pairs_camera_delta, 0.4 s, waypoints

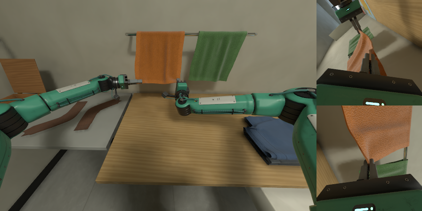R 121 -149 643, 0 -74 67, 0 -67 -74, 3. L -111 -147 648, 96 -12 26, -24 15 96, 3. Base. Head 0 34. Camera 1269, 0 -82 -57

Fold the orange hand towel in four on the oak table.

R: position x=+0 y=+6 z=-53 rotation rx=-11.8 ry=+0.0 rz=+0.0 grip=+1 | L: position x=-1 y=+7 z=-53 rotation rx=-16.9 ry=+2.1 rz=+0.1 grip=+1 | base forward=+1 left=+0 turn_left=+0.0 | head pan=-0.1 tilt=+0.1
